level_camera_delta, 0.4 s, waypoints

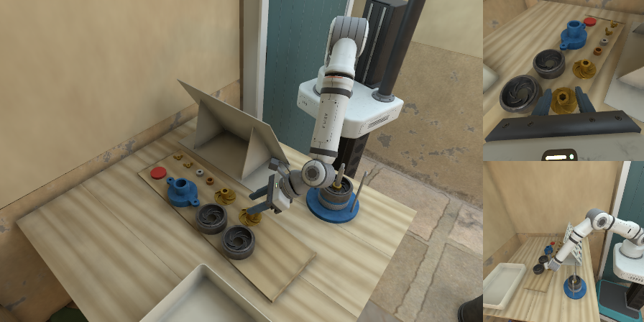R 33 707 587, -74 66 11, 14 0 99, 46. Base. Camera 778, 0 67 74, 100 0 0

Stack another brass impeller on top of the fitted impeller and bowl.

R495506496500504500500 B500500500
